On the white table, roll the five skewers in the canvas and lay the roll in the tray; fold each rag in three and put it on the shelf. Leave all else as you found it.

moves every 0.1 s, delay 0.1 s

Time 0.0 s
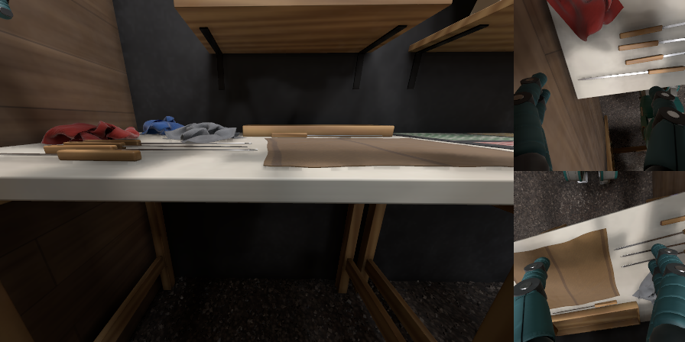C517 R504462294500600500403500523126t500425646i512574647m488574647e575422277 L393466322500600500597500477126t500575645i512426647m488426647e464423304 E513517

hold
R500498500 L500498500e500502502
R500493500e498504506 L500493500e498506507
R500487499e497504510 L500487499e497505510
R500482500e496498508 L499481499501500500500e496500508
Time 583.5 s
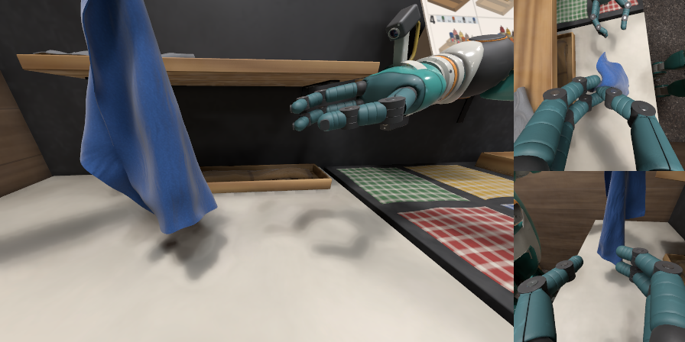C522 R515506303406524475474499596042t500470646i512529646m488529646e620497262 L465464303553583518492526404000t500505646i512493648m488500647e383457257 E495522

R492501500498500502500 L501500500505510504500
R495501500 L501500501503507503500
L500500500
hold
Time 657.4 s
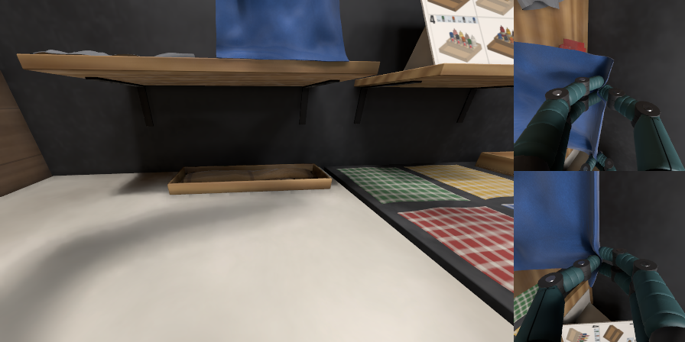C522 R531437355488547588494412546000t500492645i512506647m488505646e599416261 L493439351489547587494412547000t500508645i512497647m488496647e431430273 E495522

hold
hold
R503500501
hold
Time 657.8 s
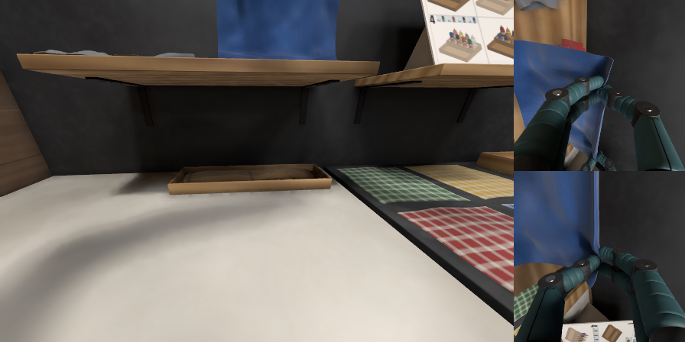C522 R531437355488547588494412546000t500492645i512506647m488505646e599416261 L492438351489547587494412547000t500508645i512497647m488496647e431429273 E495522

hold
hold
hold
hold
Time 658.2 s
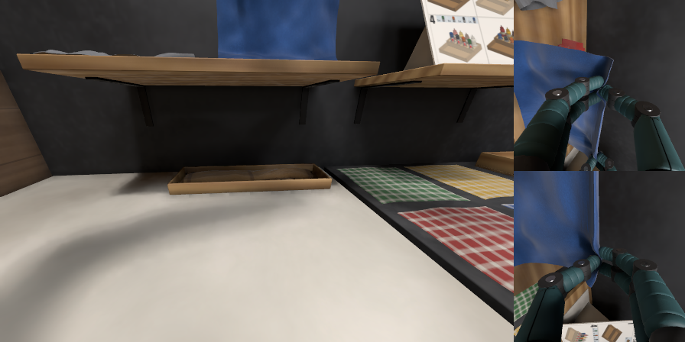C522 R531437355488547588494412546000t500492645i512506647m488505646e599416261 L492438351489547587494412547000t500508645i512497647m488496647e431429273 E495522

hold
hold
R503502502 L498502502
R502504502500501500500 L498504503
R502508504 L497508504
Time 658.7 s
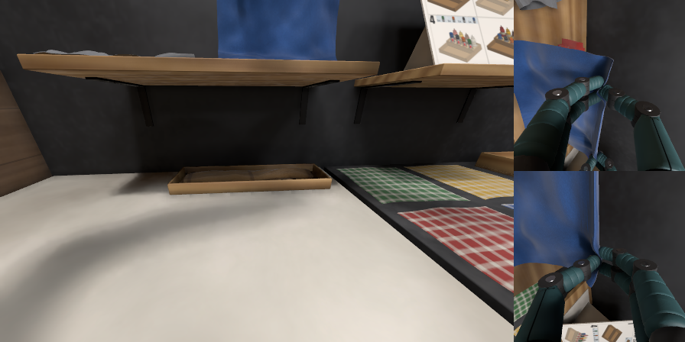C522 R531438356488547588494411546000t500492645i512506647m488505646e599416261 L493439351489547587494412547000t500508645i512497647m488496647e431430273 E495522

R502511505501501500500 L497510505501500501500
R502512505 L497510506
R502511505 L497510506501500500500
R502510506502501500500 L497510506502500500500
